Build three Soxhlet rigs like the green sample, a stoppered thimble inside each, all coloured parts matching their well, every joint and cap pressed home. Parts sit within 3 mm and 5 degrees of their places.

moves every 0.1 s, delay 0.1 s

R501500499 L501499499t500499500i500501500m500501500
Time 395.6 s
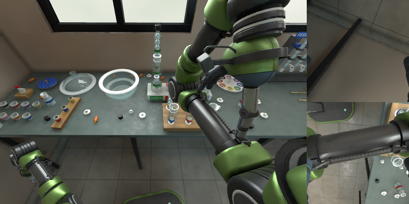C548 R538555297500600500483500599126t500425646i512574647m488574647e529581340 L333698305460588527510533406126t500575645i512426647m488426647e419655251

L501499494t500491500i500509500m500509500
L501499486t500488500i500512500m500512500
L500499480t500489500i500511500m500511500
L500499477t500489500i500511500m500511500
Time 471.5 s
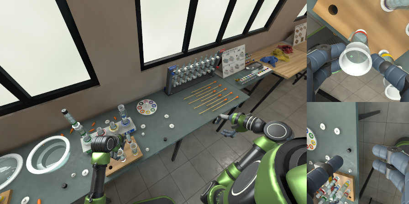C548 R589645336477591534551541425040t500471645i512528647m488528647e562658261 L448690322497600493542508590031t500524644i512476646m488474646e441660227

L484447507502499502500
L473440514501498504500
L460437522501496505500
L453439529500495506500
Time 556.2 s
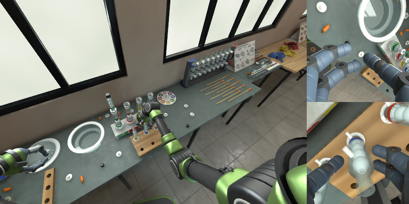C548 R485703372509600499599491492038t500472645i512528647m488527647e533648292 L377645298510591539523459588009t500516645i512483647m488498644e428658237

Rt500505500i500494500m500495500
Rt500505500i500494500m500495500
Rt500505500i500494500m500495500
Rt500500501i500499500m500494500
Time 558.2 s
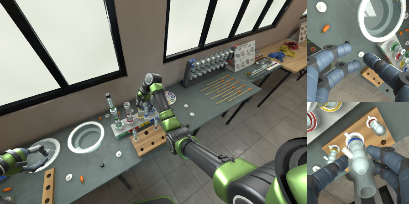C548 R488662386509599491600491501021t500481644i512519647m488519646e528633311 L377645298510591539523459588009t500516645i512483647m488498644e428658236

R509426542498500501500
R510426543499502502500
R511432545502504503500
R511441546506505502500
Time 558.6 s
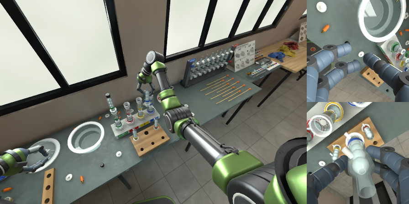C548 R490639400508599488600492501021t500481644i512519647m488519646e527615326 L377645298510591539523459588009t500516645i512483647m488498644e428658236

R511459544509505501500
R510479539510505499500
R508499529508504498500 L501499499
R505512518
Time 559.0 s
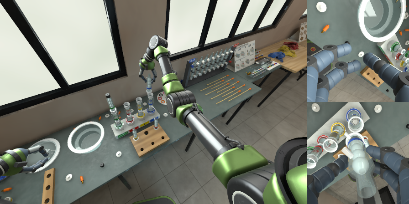C548 R493627414507600496600493495021t500481644i512519647m488519646e528598335 L377645298510591539523459588009t500516645i512483647m488498644e428658236

R503516508503501498500
hold
hold
R501501498501500500500
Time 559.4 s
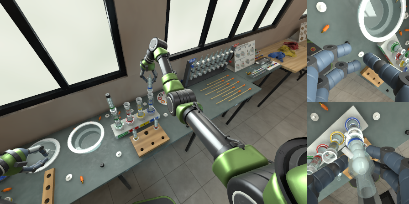C548 R494632417509600499599491493021t500481644i512519647m488519646e528597336 L377645298510591539523459588009t500516645i512483647m488498644e428658236

hold
hold
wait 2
R501501499500501500500
R501503499500501499500
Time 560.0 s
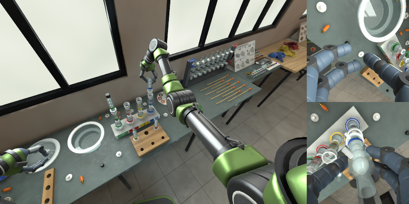C548 R494632417509600500599491493021t500481644i512519647m488519646e528598335 L377645298510591539523459588009t500516645i512483647m488498644e428658236

R501505499
R501506499500501499500
R501506498500501499500
R501506498
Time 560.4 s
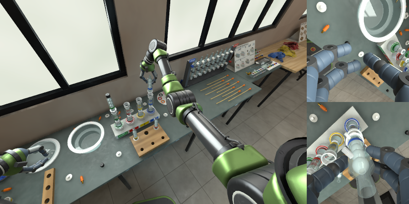C548 R494633417510600499599490492021t500481644i512519647m488519646e528598335 L377645298510591539523459588009t500516645i512483647m488498644e428658236

R501506498
R501506499t500531483i500470486
R502506499
R502506499
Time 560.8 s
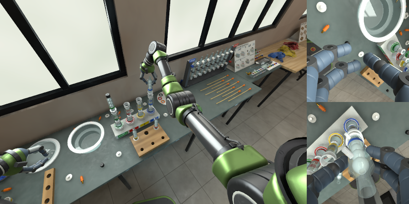C548 R494636417510599499599490491021t500481644i512519647m488519646e528599335 L377645298510591539523459588009t500516645i512483647m488498644e428658236

R502506498
R501506498
R501506498
R501507498
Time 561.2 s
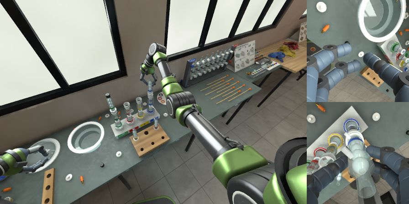C548 R494638417510599499599490491021t500481644i512519646m488519646e528600334 L377645298510591539523459588009t500516645i512483647m488498644e428658236

R501507498
R501507499
R501506499
R501506499
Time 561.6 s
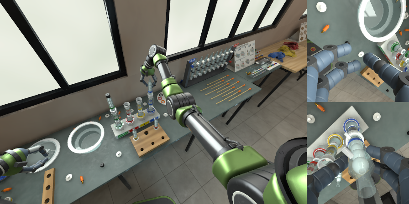C548 R494640417510599499599490491021t500481644i512519646m488519646e528601334 L377645298510591539523459588009t500516645i512483647m488498644e428658236

R501506498
R501507498
R501509498
R501511499
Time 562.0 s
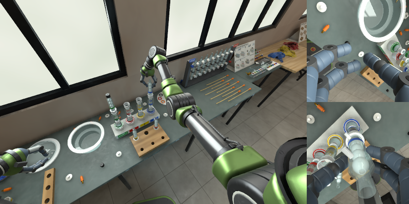C548 R494642418510599499599490491021t500481644i512519646m488519646e528601334 L377645298510591540523459588009t500516645i512483647m488498644e427658237

R502513499
R502515499
R502517499t500532482i500471487
R502519498
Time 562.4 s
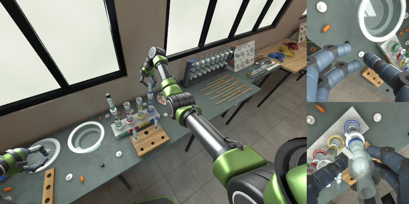C548 R494642419510599500599490491021t500481644i512519646m488519646e528601335 L377645299510591540523459588009t500516645i512483647m488498644e427659237

R502521498
R501501501500500500500
R501500500499500500500
hold
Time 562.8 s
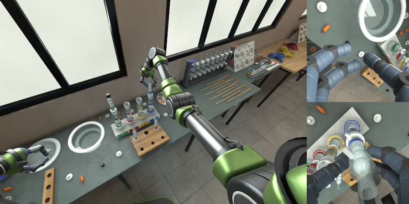C548 R494642419511599501599489491021t500482643i512520646m488520646e528600336 L377645299510591540523459588009t500516645i512483647m488498644e427659238

hold
hold
hold
hold
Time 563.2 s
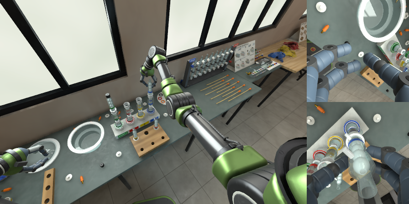C548 R494642418511599500599489491021t500482643i512520646m488520646e528600334 L377645298510591539523459588009t500516645i512483647m488498644e427658236

hold
R502500499497500501500
R502499499494500501500
R502497498
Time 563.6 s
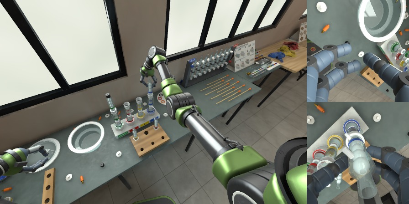C548 R494642418511599499599489491021t500482643i512520646m488520646e528600335 L377645298510591539523459588009t500516645i512483647m488498644e427658237

R501496498
R501498498
R501500498499500501500
R501501498
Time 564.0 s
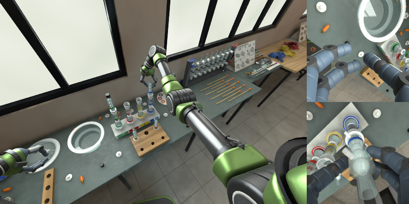C548 R494642417510599495599489492021t500482643i512520646m488520646e528596336 L377645298510591539523459588009t500516645i512483647m488498644e427658236

hold
L501500499
hold
hold
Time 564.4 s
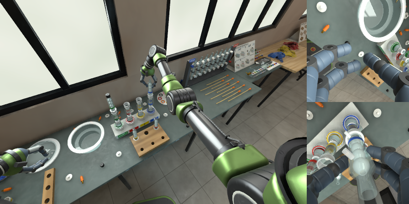C548 R494642418510599494599489492021t500482643i512520646m488520646e528595336 L377645298510591539523459588009t500516645i512483647m488498644e427658237

hold
R501500498499500499500
R501499498
R501497498498500499500
R501496498499500499500
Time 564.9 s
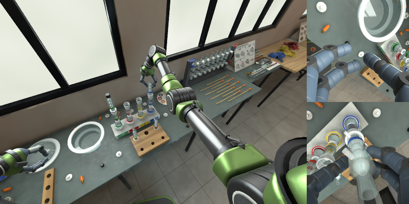C548 R494642418511599494599489492021t500482643i512520646m488520646e528595336 L377645298510591539523459588009t500516645i512483647m488498644e428658236

R501498498
R501501498
hold
hold
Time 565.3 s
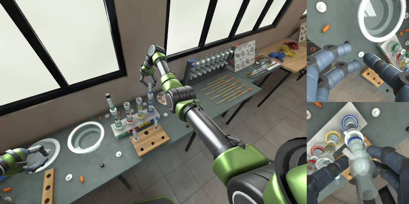C548 R494642418512599493599487492021t500482643i512520646m488520646e527593336 L377645298510591539523459588009t500516645i512483647m488498644e428658236

hold
R502501498
hold
hold
hold
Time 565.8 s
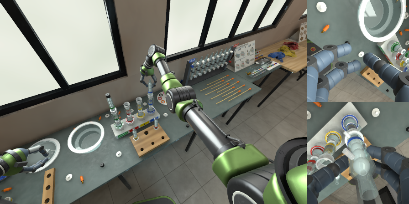C548 R494642418512599493599487492021t500482643i512520646m488520646e527593337 L377645298510591539523459588009t500516645i512483647m488498644e428658236

R501499498
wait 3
Rt500520492i500482494m500482494
R502500498t500504499i500497499m500497499
Rt500499500i500501500m500501500
R502501498t500498500i500502500m500502500
Rt500497500i500503500m500503500
Rt500494500i500506500m500506500
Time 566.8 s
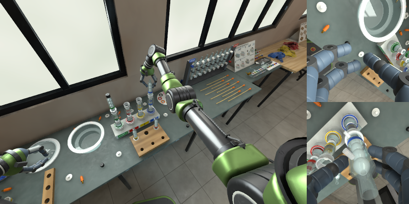C548 R494642418512599493599487492026t500479644i512522647m488523647e527593337 L377645298510591539523459588009t500516645i512483647m488498644e428658236

Rt500492501i500506500m500506500
Rt500494501i500504500m500504500
hold
Rt500499501
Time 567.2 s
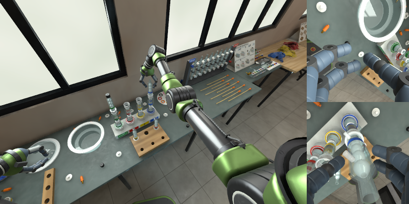C548 R494642418512599493599487492039t500472644i512528647m488528647e527593337 L377645298510591539523459588009t500516645i512483647m488498644e428658236

Rt500499501
R501498498
R501495498
R501486498
R501477498
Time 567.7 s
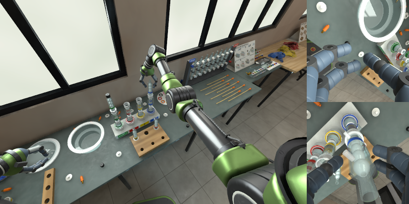C548 R494642418512599493599487492041t500470646i512528647m488529647e527593337 L377645298510591539523459588009t500516645i512483647m488498644e428658236

R501468498
R501463498
R502461498
R501461495500500499500
